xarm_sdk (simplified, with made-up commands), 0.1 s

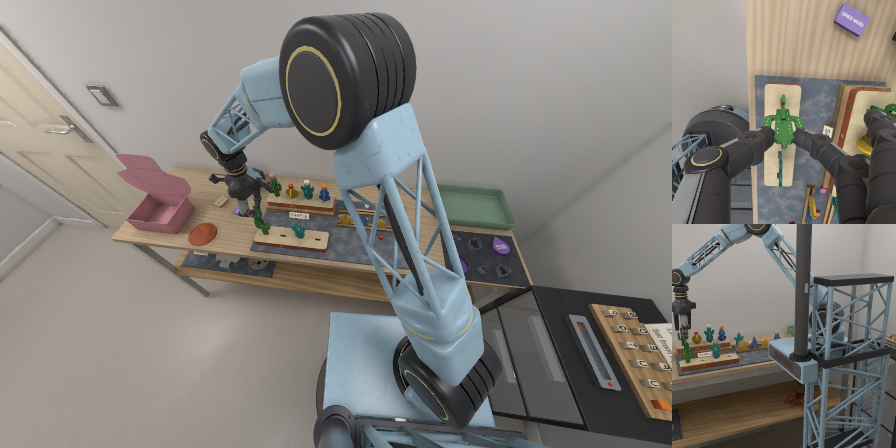R 520 540 1025, 2 0 -100, 100 -6 2, 18, tips 0 -22 175, 30 100 175, 0 20 177, -30 100 175. Camera 13 209 1650, 59 4 -81, 7 -100 0
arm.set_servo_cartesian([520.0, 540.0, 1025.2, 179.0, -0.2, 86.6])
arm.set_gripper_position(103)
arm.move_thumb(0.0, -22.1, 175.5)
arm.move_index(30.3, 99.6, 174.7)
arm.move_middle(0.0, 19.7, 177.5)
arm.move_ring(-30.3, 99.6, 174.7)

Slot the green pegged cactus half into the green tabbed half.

arm.set_servo_cartesian([520.0, 540.4, 1003.8, 178.9, -0.3, 86.6])
arm.set_gripper_position(23)
arm.move_thumb(0.0, -11.4, 171.9)
arm.move_index(30.3, 99.4, 174.9)
arm.move_middle(0.0, 2.8, 171.0)
arm.move_ring(-30.3, 99.4, 174.9)
